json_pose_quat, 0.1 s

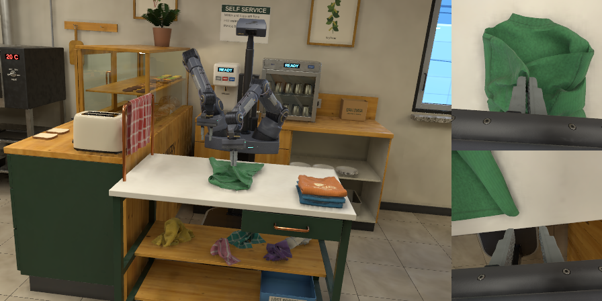R 340 -187 912, 0 0 -100, -2 -100 0, 34. L 659 6 874, 28 9 -95, -12 -99 -13, 3. Base. Camera 2509 166 1452, -96 -11 -27, -13 99 6
{"right": {"position": [0.340, -0.187, 0.912], "rotation": [0.001, -1.000, 0.009, 0.001], "gripper": 0.034}, "left": {"position": [0.659, 0.006, 0.874], "rotation": [0.054, -0.986, 0.067, -0.140], "gripper": 0.003}, "base": [0.000, 0.000, 0.000]}

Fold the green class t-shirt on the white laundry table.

{"left": {"position": [0.659, -0.011, 0.863], "rotation": [0.060, -0.985, 0.072, -0.146], "gripper": 0.000}}
